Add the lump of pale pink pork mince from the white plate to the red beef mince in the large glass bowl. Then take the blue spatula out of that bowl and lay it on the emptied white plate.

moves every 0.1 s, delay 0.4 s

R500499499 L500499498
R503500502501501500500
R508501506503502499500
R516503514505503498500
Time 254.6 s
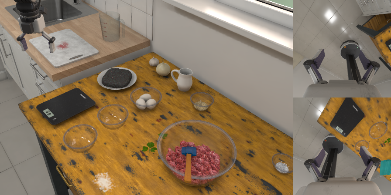C539 R398636488500600500599500487096e390534425 L278637533500600500599500487096e269554459

R523506521507505497500 L500499499
R530508528509506497500
R536509533510507496500
R539509536511508495500
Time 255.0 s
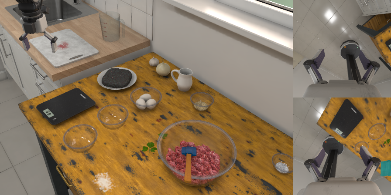C539 R402637492501600504599499485096e393535426 L278637533500600500599500487096e269554459

R538509536512508495500
R538509535512509495500
R538509535512509495500
R538508536513508495500
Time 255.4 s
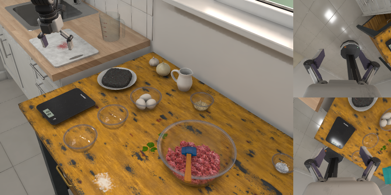C539 R417641506507598516597497474096e403543431 L279637533500600500599500487096e269554459

R538508536513508495500
R538509536512508495500
R538509536512508495500
R536508533512508495500
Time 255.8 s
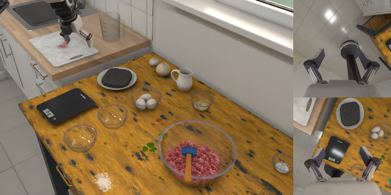C539 R434645522516594531592497462096e411553438 L279636533500600500599500487096e269554458

R532506529511507495500
R524504522509506496500
R516502515507504497500
R508500508504502498500
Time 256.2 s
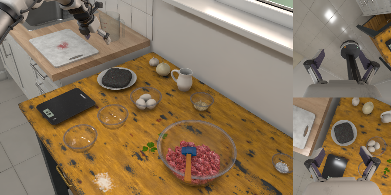C539 R451650538526587543587499451096e416568445 L279637533500600500599500487096e269554458

R502499502
hold
R499499498501500499500
hold
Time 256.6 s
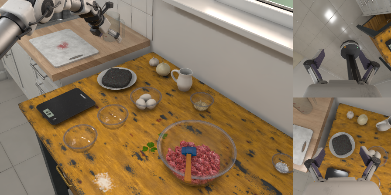C539 R459652545531582549584500445096e418578448 L279636533500600500599500487096e269553458

hold
R499501498 L499501498
R499505498e499514503 L499506498e501512504
R499512498e499521503 L499513499e501520504
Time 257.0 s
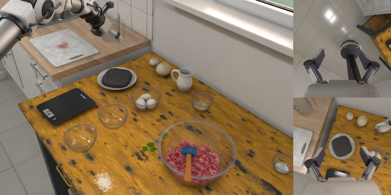C539 R459652545532581549584500445096e418578448 L279636533500600500599500487096e269553458

R499518498e499526503 L499519499e501525504
R499522498e499529503 L499523499e501527504
R498524498e499530503 L499525498e501528504
R498522498e499529503 L499523498e501527504
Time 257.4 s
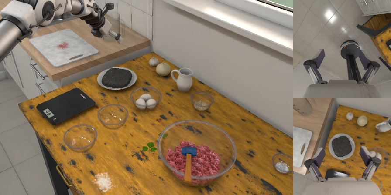C539 R459655545532581549584500445096e418581448 L279640533500600500599500487096e269557459

R499520498e499528503 L499520498e501527504
R499518498e499528503 L499519499e501526504
R499517497e499526502 L499518499e501525504
R499518498e499526502 L499519498e501525503
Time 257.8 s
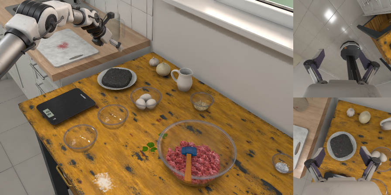C539 R459666546532581549584500445096e418591449 L279651533500600500599500487096e269566459

R499518498e499527503 L499518498e500525503
R499519498e499528503 L499520499e501526504
R499518498e499526503 L499519499e501525504
R498517498e499525503 L499518499e501524503
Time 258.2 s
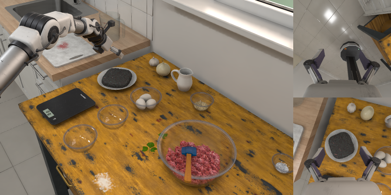C539 R459675546532581549584500445096e418600449 L279660533500600500599500487096e269575459

R498517498e499525502 L499517498e501524503
R499516498e499526502 L499517498e501524503
R499514498e499524502 L500514498e501524502
R499508498e499519501 L500508499e501519502
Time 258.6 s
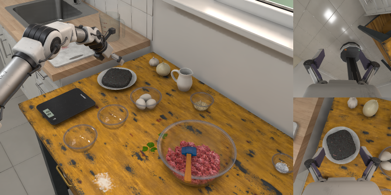C539 R459683546532581549584500445096e418609449 L279668533500600500599500487096e269584459

hold
hold
hold
hold
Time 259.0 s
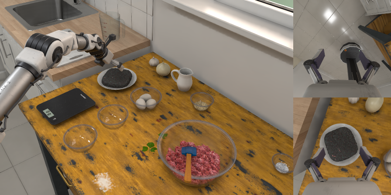C539 R459689546532581549584500445096e417616448 L279674533500600500599500487096e269591458

L499501499
R499501499
R499505501
R500512503
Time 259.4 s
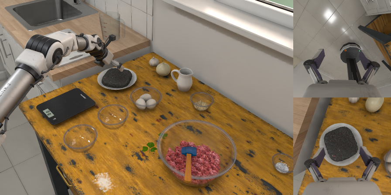C539 R459689545532581549584500445096e417616448 L279674533500600500599500487096e269591458

R501519506
R501523507
R501524506
R501522505
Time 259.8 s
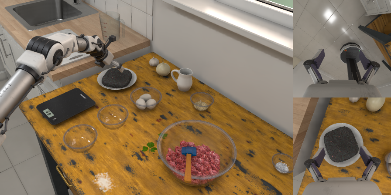C539 R459693547532581549584500445096e417619450 L279674533500600500599500487096e269591458

R501519503
R501516501
R500513500
R499510499
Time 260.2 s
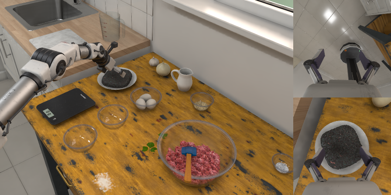C539 R460703550532581549584500445096e417633453 L279674533500600500599500487096e269591458

hold
R500505497500500500490
R500505497499500500490
R500504497499500500490
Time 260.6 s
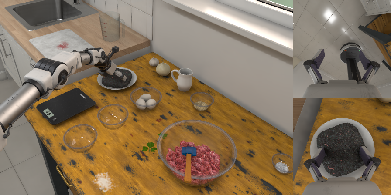C539 R461708552532581549584500445096e417641454 L278674532500600500599500487096e269591458

R499505497500500500490
R500505498500500500490
R500505498500500500490
R500506497500500500490
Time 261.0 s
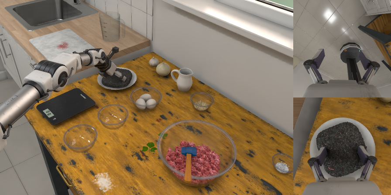C539 R461708551532581549584500445088e416642454 L278674532500600500599500487096e269592459

R500506497499500500490
R501507497499500500490
R501507497499500500490
R501507497499500500490
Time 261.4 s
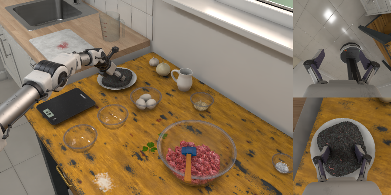C539 R460707552532580550584500445073e416641454 L278674532500600500599500487096e269592459

R501508497499500500490
R501508497500501500490
R501508497499501501490
R501508497499500501490
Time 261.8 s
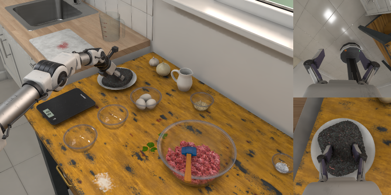C539 R460707552532581549584500445059e416642454 L278674532500600500599500487096e269592459

R501508496499500500490
R500508496499500500490
R500508496499500500490
R501508497499500500490
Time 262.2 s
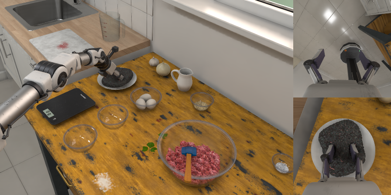C539 R461707552532580550584500445044e416642454 L278674532500600500599500487096e269592459

R501508497499500500490
R500508496499500501490
R500509496499500501490
R501509496499500500490
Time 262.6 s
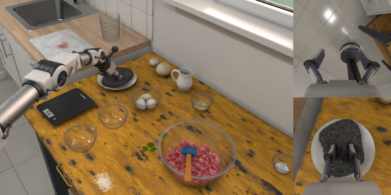C539 R461707552533580550584500445035e416641454 L278674532500600500599500487096e269592459

R500508496498500500490
R500508496498500500490
R500509497499500500490
R500508496499501501490
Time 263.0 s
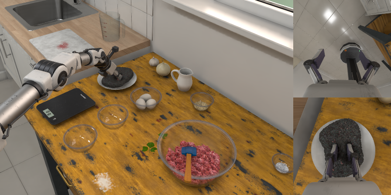C539 R461707552532580550584500445025e417641454 L278674532500600500599500487096e269592459

R500508496499501501491
R500508497499500500492
R499508497499500500493
R499508496499500501494
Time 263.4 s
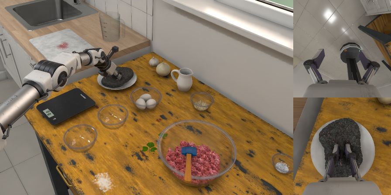C539 R461707552533580550583500445014e416641454 L278674532500600500599500487096e269592459

R499508496499500501495
R500508497499500501495
R499508497499500501495
hold
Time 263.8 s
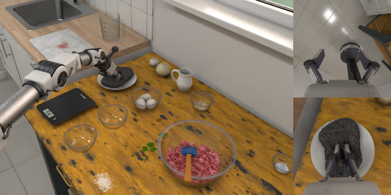C539 R461707552533580550584500445010e416641454 L278674532500600500599500487096e269592459

R500503496
R500496496
R500485496499501500500
R500472495500502500500
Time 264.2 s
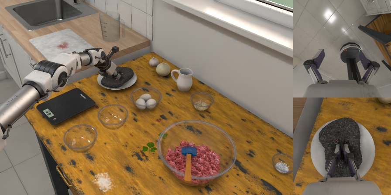C539 R461707552533580550583500445008e416642454 L278674532500600500599500487096e269592459

R501458489501505499500
R502449481501510497500
R504446476502514496500
R506447474502516496500
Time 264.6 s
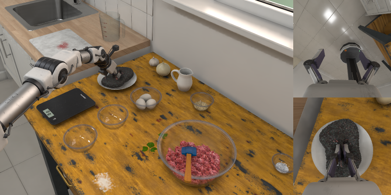C539 R461702552533581548583500444007e417635453 L279674533500600500599500487096e269591458

R512453470502518496500
R517460465502520495500
R523469460502522494500
R527477456502522494500
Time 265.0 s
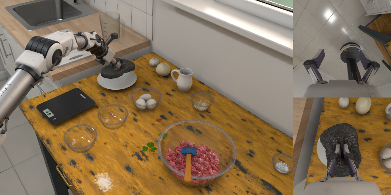C539 R464679541547578542569498427006e416612448 L279674533500600500599500487096e269591458

R530484453502523494500
R531489453502523494500
R532492453502523494500
R531492454502523494500
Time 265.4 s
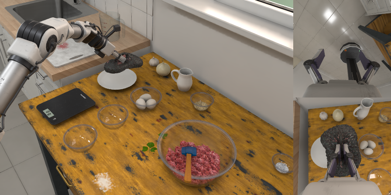C539 R475668524563572527543497410006e418599440 L279674533500600500599500487096e269591458

R531491453502523494500
R531492453502523494500
R531492453502523493500
R531491453502523493500
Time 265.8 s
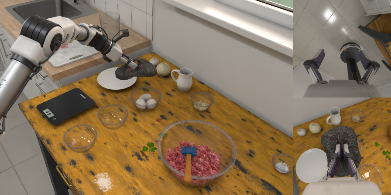C539 R487665507573567509515498401006e425595433 L279674533500600500599500487096e269591458

R530491453502523493500
R530492452502523494500
R530492453502523494500
R530491453501522493500
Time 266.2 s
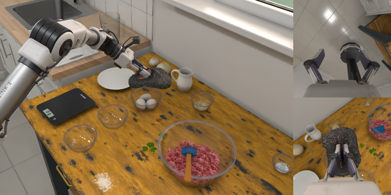C539 R501663488578561487482501402006e434595427 L279674533500600500599500487096e269591458

R529492453501522493500
R529492453502523494500
R530491453502523494500
R529492454501522493500
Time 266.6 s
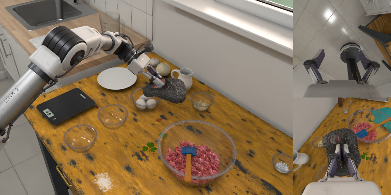C539 R515661468574556463452507413006e444599421 L279674533500600500599500487096e269591459

R528493454501522493500
R528494454501521493500
R526502457501518494500
R523511462500514496500
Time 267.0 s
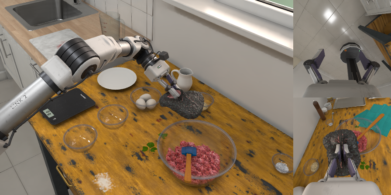C539 R530658446560553440424515437006e452606416 L279674533500600500599500487096e269591459

R519519468500508497500
R514524474500504498500
R508522481
R504516487
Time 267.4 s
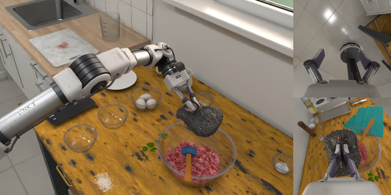C539 R540661431548551429413521456006e458617414 L279674533500600500599500487096e269591459

R501507493
R499501496500500499500
hold
hold
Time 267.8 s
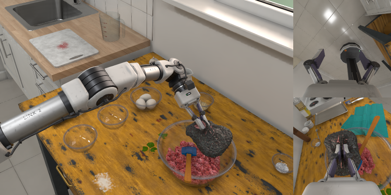C539 R546671423546551427411522459005e462624411 L279674533500600500599500487096e269592459

hold
R497497498499500499500
R497498499
R495502500
R494507500
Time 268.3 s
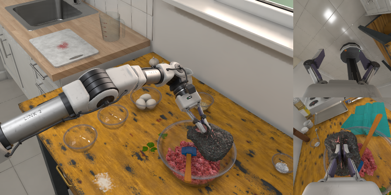C539 R546672422546551427411522459005e462624411 L279674533500600500599500487096e269592459

R493514501
R492519501
R493519501
R495517500
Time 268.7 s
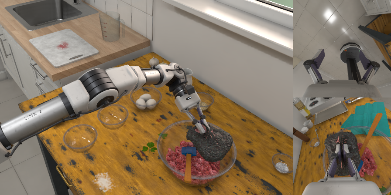C539 R545675423547550427412522459005e462625412 L279674533500600500599500487096e269592459

R496515499
R497513498
R497511498
R498509498500500500540
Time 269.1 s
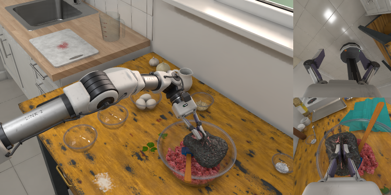C539 R544685424547549427412522459005e462629414 L279674533500600500599500487096e269592459

R498504498500500500540
R497500499500500500540
R497498498500500500527
hold
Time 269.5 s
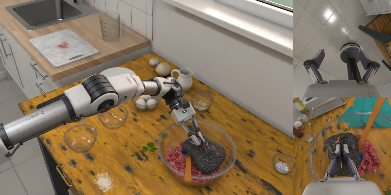C539 R544690423546550427411522459022e461633416 L279674533500600500599500487096e269591459

R498499498
hold
hold
R497497499
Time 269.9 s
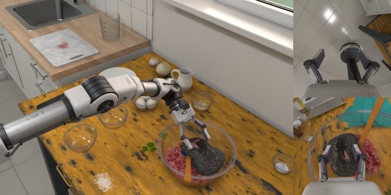C539 R543690423546550427412522459060e461633416 L279674533500600500599500487096e269592459

R495493502
R493488506
R490481510
R487475513501501500500
